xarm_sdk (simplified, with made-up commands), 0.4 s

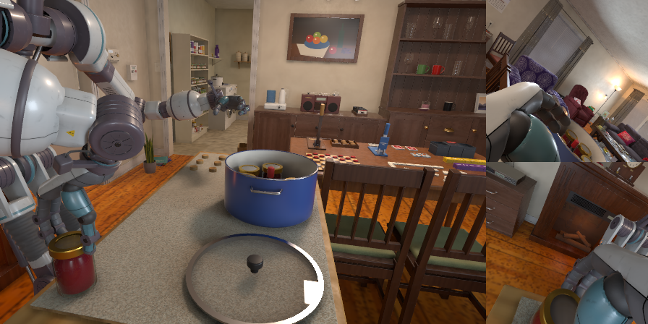R 456 -427 115, 2 -5 -100, -97 24 -3, 65, tips 21 14 154, 34 101 155, 9 99 154. L 600 332 262, -2 -97 -25, -99 6 -16, 85, tips 21 -5 153, 33 -110 154, 9 -110 154. Base. Camera 838 -847 442, -13 94 -32, 99 15 4
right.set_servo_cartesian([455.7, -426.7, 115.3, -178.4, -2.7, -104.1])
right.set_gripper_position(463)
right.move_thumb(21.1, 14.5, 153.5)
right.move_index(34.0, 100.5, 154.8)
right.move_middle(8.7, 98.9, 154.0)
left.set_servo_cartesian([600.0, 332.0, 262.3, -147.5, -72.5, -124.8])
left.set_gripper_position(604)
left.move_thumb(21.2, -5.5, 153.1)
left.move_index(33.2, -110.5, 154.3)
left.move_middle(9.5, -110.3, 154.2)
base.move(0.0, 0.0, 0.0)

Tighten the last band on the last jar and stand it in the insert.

right.set_servo_cartesian([457.4, -426.8, 112.6, -178.2, -3.0, -139.1])
right.set_gripper_position(343)
right.move_thumb(22.7, 47.5, 147.3)
right.move_index(32.9, 83.6, 152.8)
right.move_middle(8.7, 85.0, 151.0)
left.set_servo_cartesian([600.1, 331.6, 262.8, -147.7, -72.4, -124.6])
left.set_gripper_position(603)
left.move_thumb(21.3, -6.2, 153.2)
left.move_index(33.2, -110.3, 154.3)
left.move_middle(9.5, -110.5, 154.2)
base.move(-0.1, 0.0, 0.0)
